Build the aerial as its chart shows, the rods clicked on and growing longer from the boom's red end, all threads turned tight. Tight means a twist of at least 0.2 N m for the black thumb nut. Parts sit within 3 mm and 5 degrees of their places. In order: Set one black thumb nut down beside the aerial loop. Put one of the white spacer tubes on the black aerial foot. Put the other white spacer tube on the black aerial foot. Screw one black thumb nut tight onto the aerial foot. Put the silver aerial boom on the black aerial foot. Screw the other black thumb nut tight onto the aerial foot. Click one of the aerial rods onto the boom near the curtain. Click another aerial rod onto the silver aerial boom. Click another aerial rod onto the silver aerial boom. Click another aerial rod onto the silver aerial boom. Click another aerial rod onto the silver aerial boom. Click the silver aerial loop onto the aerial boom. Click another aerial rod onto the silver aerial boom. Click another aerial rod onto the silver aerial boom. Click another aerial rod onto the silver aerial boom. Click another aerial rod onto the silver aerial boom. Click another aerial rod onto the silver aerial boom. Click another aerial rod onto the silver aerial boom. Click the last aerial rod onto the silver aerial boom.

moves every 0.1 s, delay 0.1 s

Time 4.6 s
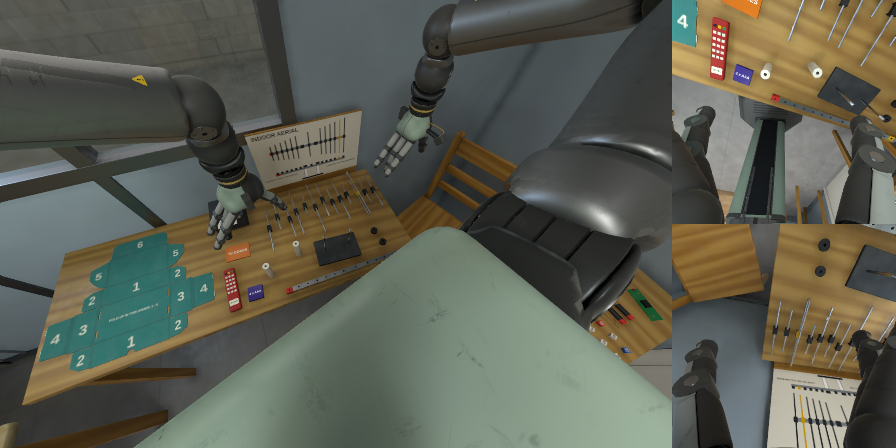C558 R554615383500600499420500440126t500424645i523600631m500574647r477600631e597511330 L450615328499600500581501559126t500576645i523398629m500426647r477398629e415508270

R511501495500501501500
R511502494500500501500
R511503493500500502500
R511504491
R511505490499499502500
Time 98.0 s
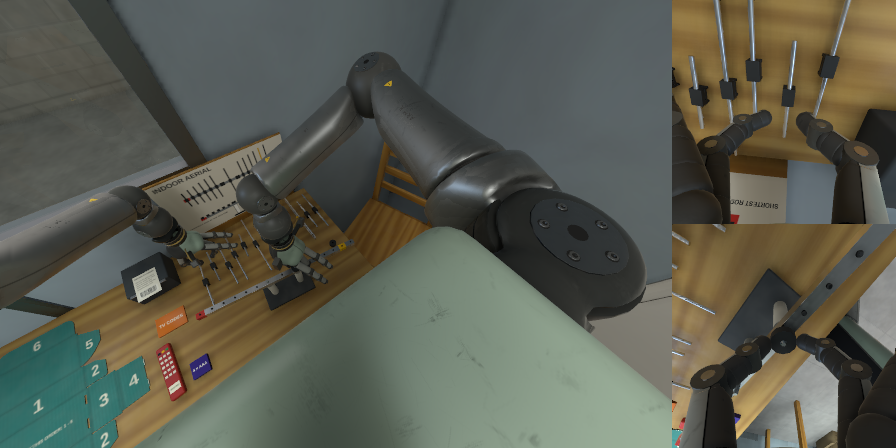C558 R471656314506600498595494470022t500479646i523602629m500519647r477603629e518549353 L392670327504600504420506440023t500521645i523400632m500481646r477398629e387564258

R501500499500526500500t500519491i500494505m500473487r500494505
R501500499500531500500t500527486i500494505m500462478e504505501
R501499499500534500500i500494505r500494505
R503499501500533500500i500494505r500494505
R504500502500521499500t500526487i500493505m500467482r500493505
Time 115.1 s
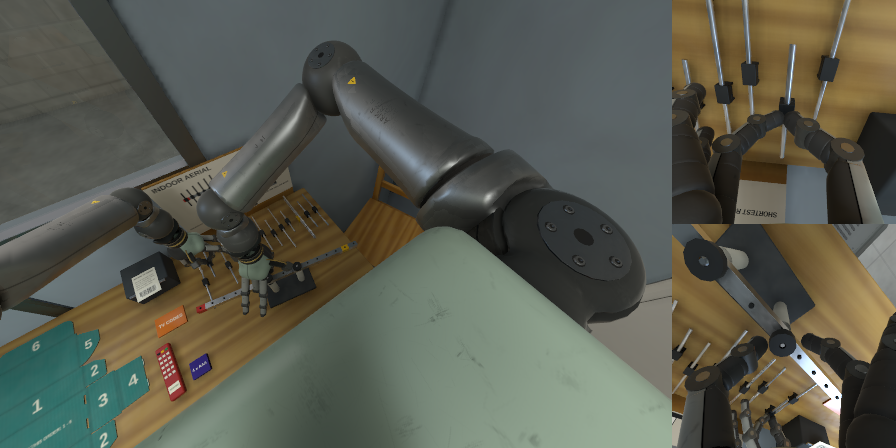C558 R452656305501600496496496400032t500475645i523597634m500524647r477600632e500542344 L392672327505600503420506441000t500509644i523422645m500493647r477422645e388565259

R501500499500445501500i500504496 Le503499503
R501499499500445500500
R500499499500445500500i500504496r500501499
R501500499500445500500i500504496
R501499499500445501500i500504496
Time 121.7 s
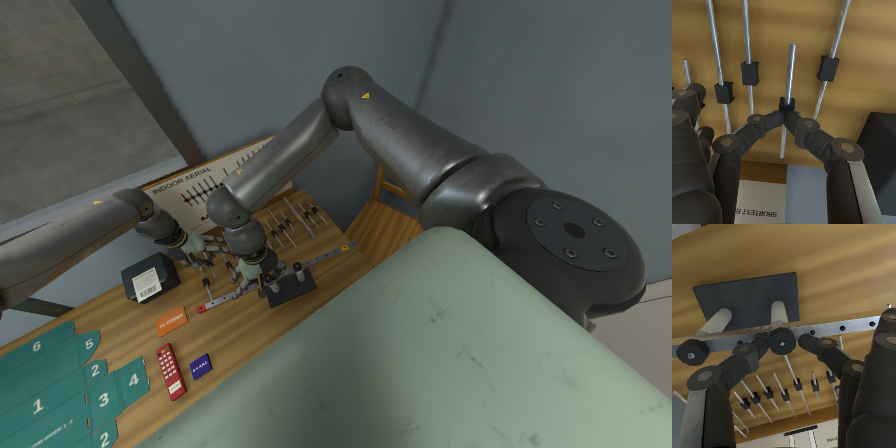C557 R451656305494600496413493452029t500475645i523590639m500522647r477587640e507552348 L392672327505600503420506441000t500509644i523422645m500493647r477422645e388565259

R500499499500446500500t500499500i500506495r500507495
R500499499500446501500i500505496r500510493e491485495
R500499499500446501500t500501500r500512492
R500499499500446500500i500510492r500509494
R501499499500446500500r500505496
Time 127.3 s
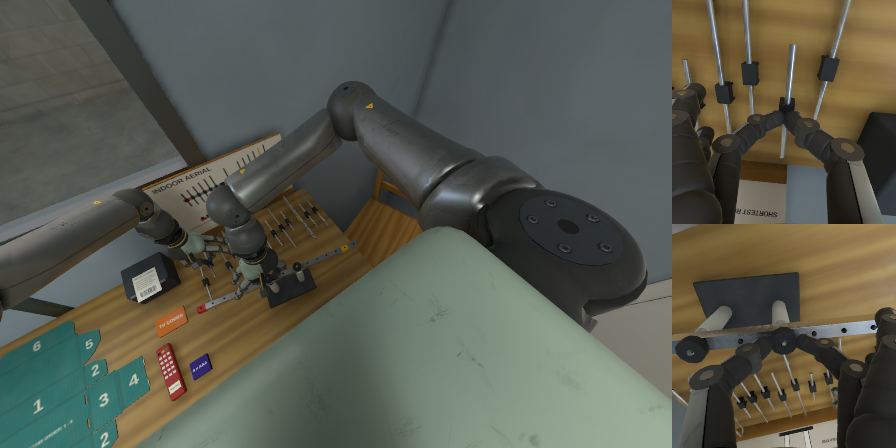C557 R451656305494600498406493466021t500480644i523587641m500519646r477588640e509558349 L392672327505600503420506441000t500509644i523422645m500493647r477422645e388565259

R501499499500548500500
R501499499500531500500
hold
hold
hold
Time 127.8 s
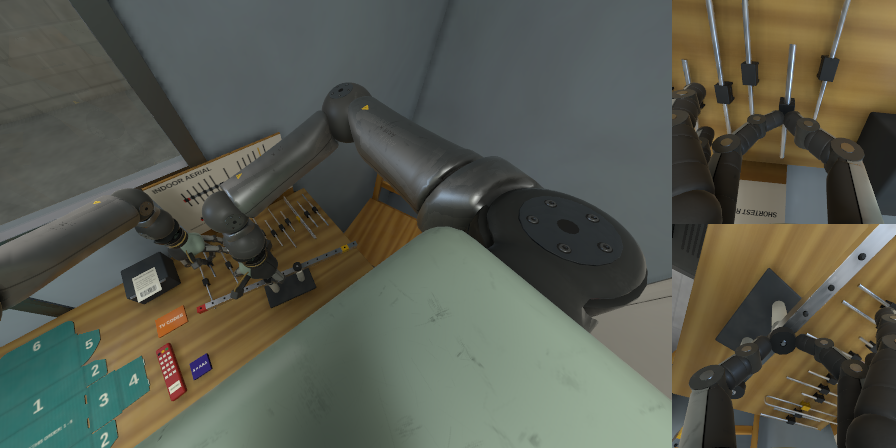C557 R451656305494600502405493531021t500479645i523587641m500518646r477588640e507558348 L392672327505600503420506441000t500509644i523422645m500493647r477422645e388565259

R501500500500498500500t500502499m500497499
R501500500500495500500t500499500m500499500
R501499500500487500500m500501500
R501499500500476500500t500499500m500501500
R500500499500463500500t500499500m500501500
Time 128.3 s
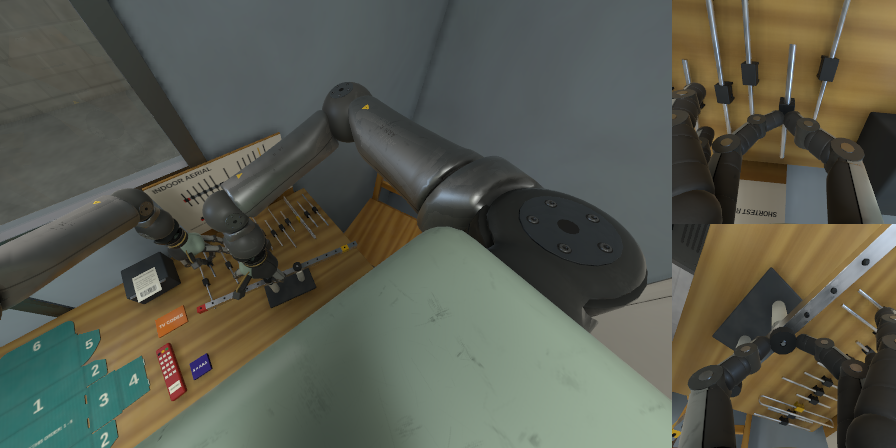C557 R451656305494600502403494522023t500478645i523587641m500519646r477588640e508558348 L392672327505600503420506441000t500509644i523422645m500493647r477422645e388565259

R500499499500452500500t500499500m500501500e501489502
R500499499500448500500t500497500m500503500
R501499499500447500500m500503500
R501499500500446500500t500498500i500505497r500505497e497488499
R500499500499446500500i500510493r500510494
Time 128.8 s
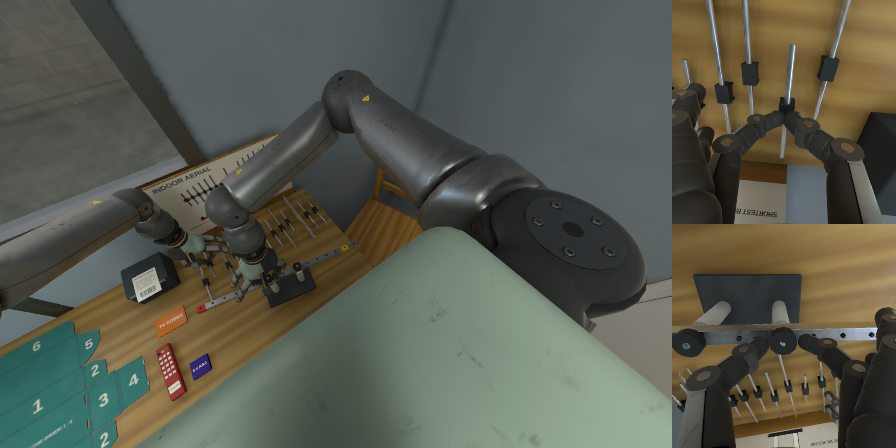C557 R452656305496600496425494434029t500475645i523587641m500522647r477588640e507552348 L392672327505600503420506441000t500509644i523422645m500493647r477422645e388565259

R500499499500446500500i500512492m500501500r500511492e490485495 Le503500503
R501499498500447500500i500510492r500509493
R500499499500447501500i500507494r500506495e488484493
R500500499500447500500
R500499500500446500500r500502498
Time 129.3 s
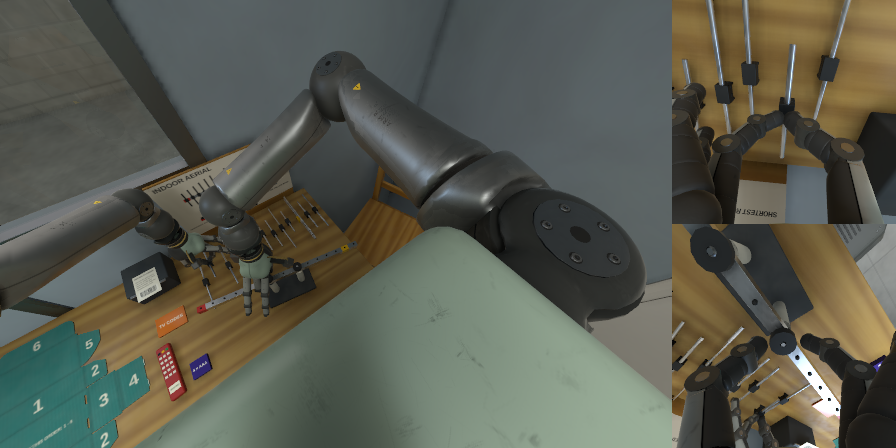C557 R451656305501600493506493400031t500475645i523600631m500524647r477601631e502545346 L392672327505600503420506441000t500509644i523422645m500493647r477422645e388564259

R501499499500446500500
R501499499500446500500i500501499e485484488
R501499499500446500500
R501499499500447500500
R501499498500447500500e485485486
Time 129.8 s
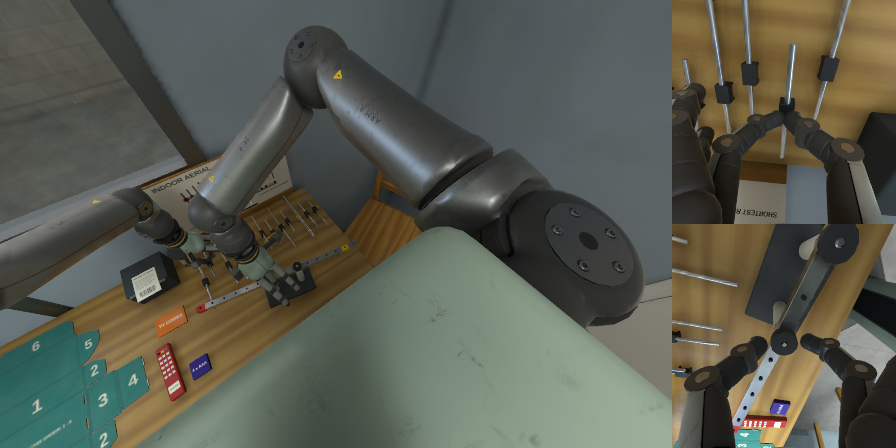C557 R451655305507600498592493461031t500475645i523602629m500524647r477602629e493535338 L392671327505600503420506441000t500509644i523422645m500493647r477422645e388564259

R501499499500447500500
R501499499499446500500
R501500499499447500500e494495493
R501499500500446501500
R502499500500447501500e499498498
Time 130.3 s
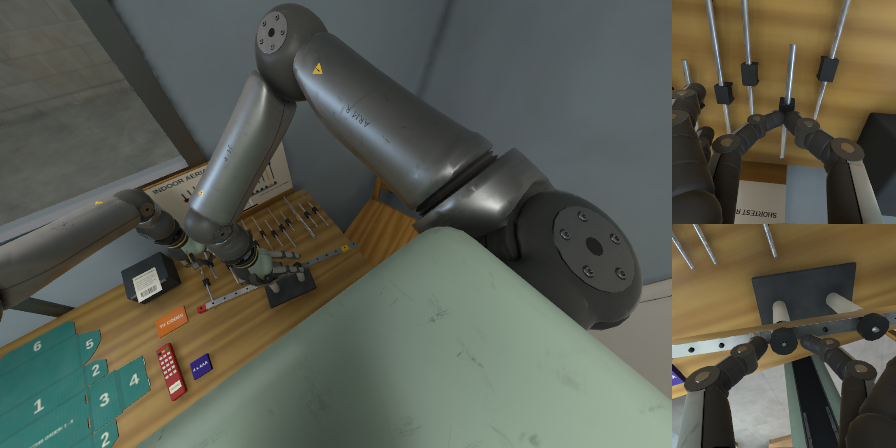C557 R451656305507600503588492547031t500475645i523603629m500524647r477602629e488530333 L392672327505600503420506441000t500509644i523422645m500493647r477422645e388565259

R502499500500447500500e500498499
R502500499500447500500e503504504
R501499499500447500500e509512512
R502500499500447500500e512516515
R501500500500450500500
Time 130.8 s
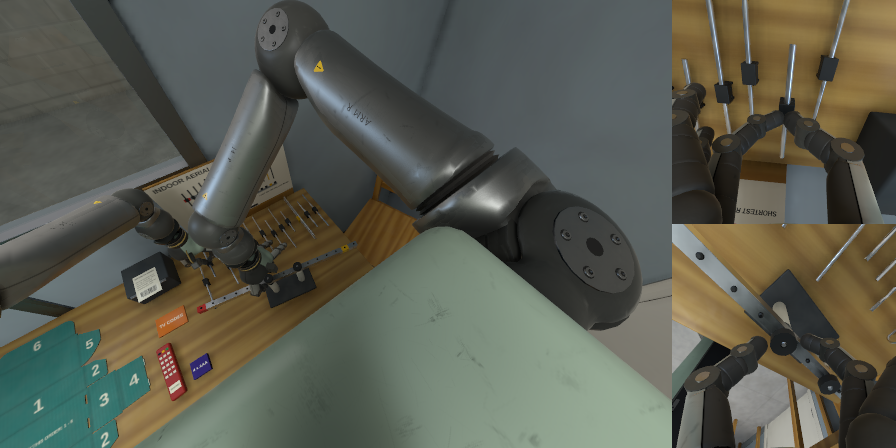C557 R452656305501600507508492599031t500475645i523603629m500524647r477602629e490531335 L392672327505600503420506441000t500509644i523422645m500493647r477422645e388565259

R501499500500469500500
R500498499500488500500
hold
hold
R502499500500501501500t500502500m500498500
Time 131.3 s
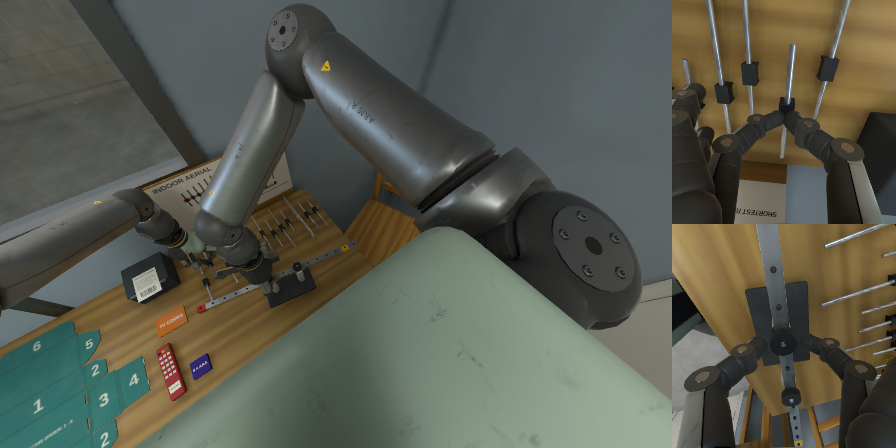C557 R451656305498600507461493592031t500475645i523603629m500524647r477602629e491531336 L392672327505600503420506441000t500509644i523422645m500493647r477422645e388565259

R502499500500502501500t500505500m500495500
R502499500499506501500
R501499500499512500500t500501500m500498500
R501499500500524500500t500504499i500497503m500494498r500496503
R501499499500535500500t500503499i500495504m500496498r500494505
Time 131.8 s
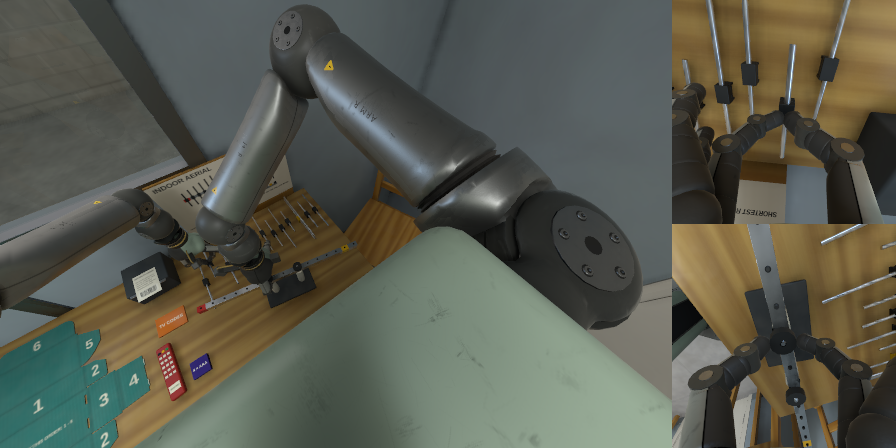C557 R452656305498600506470493595024t500478645i523603629m500520647r477602629e492531337 L392672327505600503420506441000t500509644i523422645m500493647r477422645e388565259

R500499499500544500500t500504499i500494505m500495499r500494505
R500500500500549500500i500494505r500495504
R501499500500551500500t500504499i500495504m500495499r500494504
R501499500500552500500t500505499i500493505m500494498r500493505
R500500500500552499500i500494504
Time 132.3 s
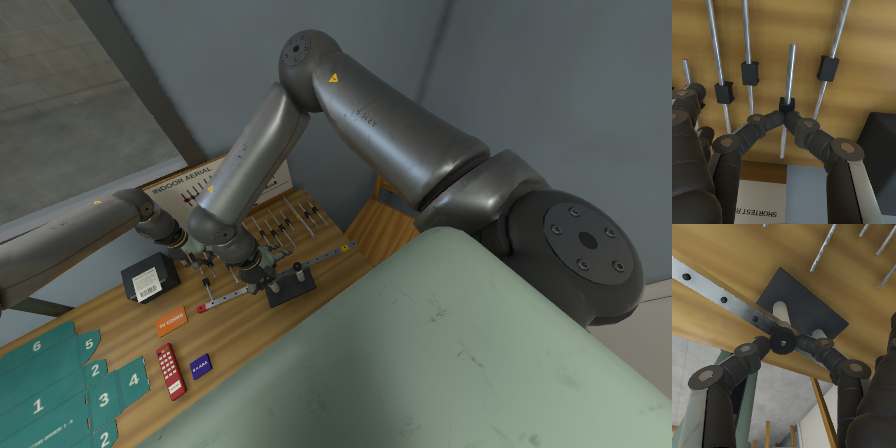C557 R452656305503600505556494582023t500478645i523594636m500519646r477593636e494540340 L392672327505600503420506441000t500509644i523422645m500493647r477422645e388565259

R500500500500552499500i500494504r500495503
R501499500500552500500e507513505
R501499500500552500500
R501500500500552500500
R501500500500552500500
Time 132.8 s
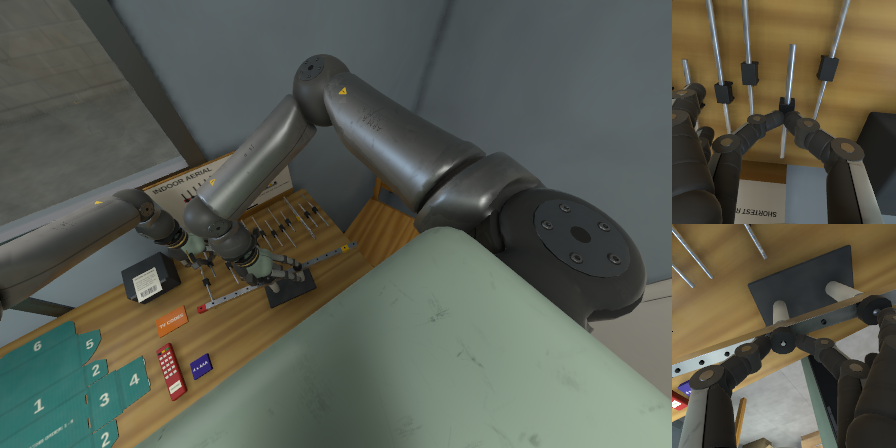C557 R452656305507600500599493509022t500479645i523588640m500519646r477587640e497547343 L392672327505600503420506441000t500509644i523422645m500493647r477422645e388565259

R502499500500552500500
R502500500500552500500
R502500500500552499500e512512506
R502500500500552499500
R502499500500552500500
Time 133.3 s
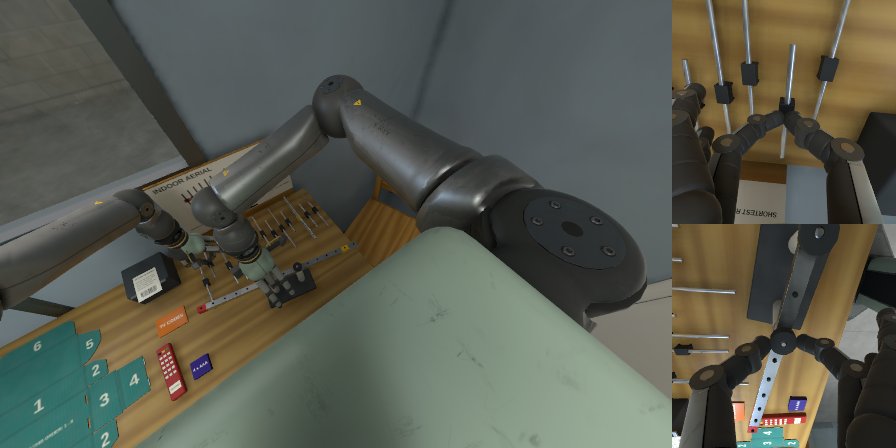C557 R452656305504600495564493424022t500479645i523588640m500519646r477587640e504555346 L392672327505600503420506441000t500509644i523422645m500493647r477422645e388565259

R502499500500552500500e510501505
R502500500499552500500
R502500499499552500500e508506503
R501499499500552500500
R501499499500552499500e504507501
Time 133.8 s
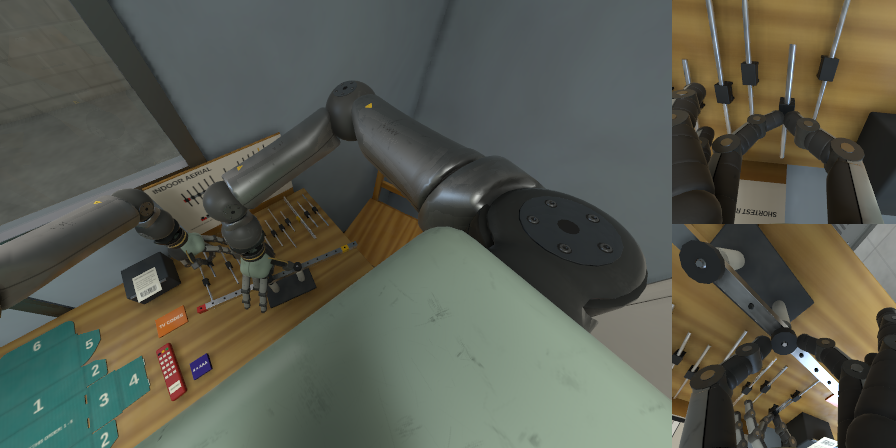C557 R452656305498600493473493404022t500479645i523588640m500520646r477587640e510558349 L392672327505600503420506441000t500509644i523422645m500493647r477422645e388565259

R501500499500552500500e502500501
R501500499500552500500
R501499499500553500500e496494499
R501499499499553500500
R501499500499552500500e495496498
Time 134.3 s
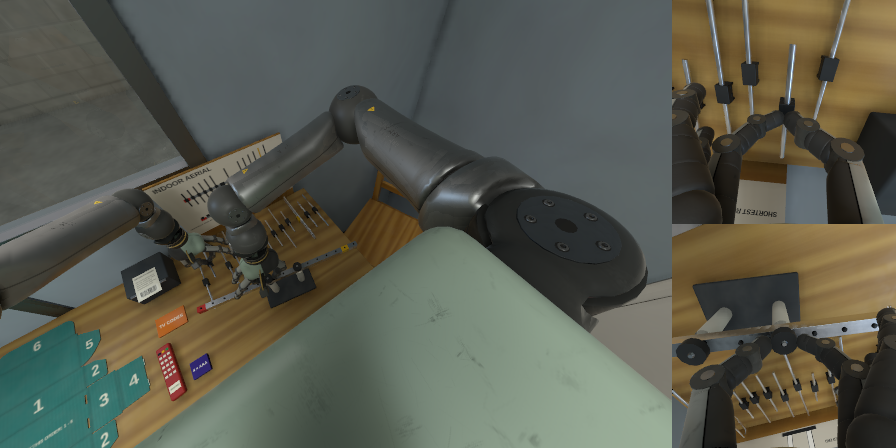C557 R451656305493600498405493469022t500479645i523588640m500520646r477587640e510559349 L392672327505600503420506441000t500509644i523422645m500493647r477422645e388565259

R501500500500548500500e492494497
R501499500500530500500
R501499500500512500500
R501500500
hold
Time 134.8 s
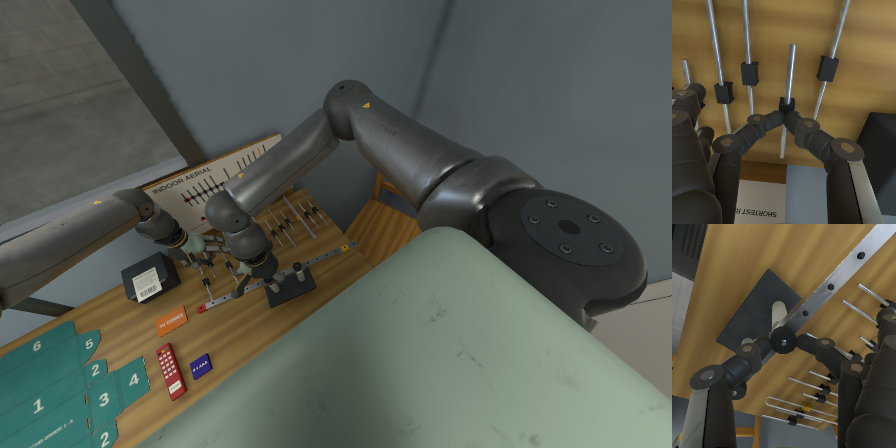C557 R452656305493600502406493533022t500479645i523588640m500519646r477587640e508557348 L392672327505600503420506441000t500509644i523422645m500493647r477422645e388565259

R501499500500499500500t500502499i500499500m500495499r500499501
R501499500500498500500t500501500m500498500r500500501
R501500500500495500500t500499500i500501500m500501500r500500499
R501500500500487500500i500501500r500500499
R501499499500476500500t500499500m500501500r500500499e499493500
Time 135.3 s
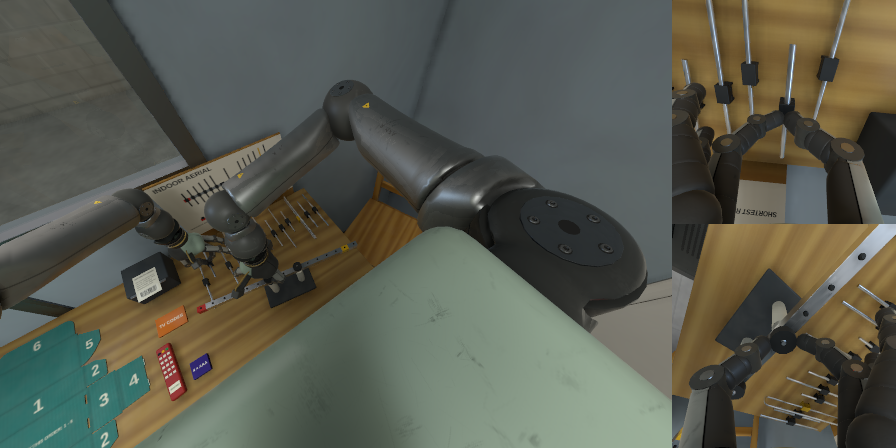C557 R452656305493600502405493530024t500478645i523587640m500520647r477587641e508557348 L392672327505600503420506441000t500509644i523422645m500493647r477422645e388565259

R500499499500463500500t500499500m500501500r500501500
R500499499500452501500t500497500m500503500
R500499499500448501500t500497500i500505497r500505497e500487501
R501499499500446501500t500497500
R501499499501445500500i500508494r500508494
